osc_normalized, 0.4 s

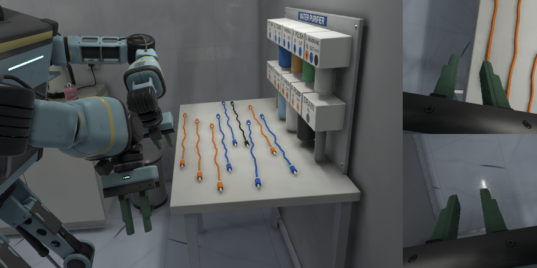R 442 -271 85, 14 -48 -87, -99 1 -16, 28. L 440 157 80, 14 47 -87, 99 0 15, 28. Base. Camera 623 -841 529, -6 92 -39, 100 3 -7

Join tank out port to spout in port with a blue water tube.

[0.000, 0.000, 0.000, 0.000, 0.000, 0.000, 0.50, 0.000, 0.000, 0.000, 0.000, 0.000, 0.000, 0.49, 0.147, 0.180, 0.006]
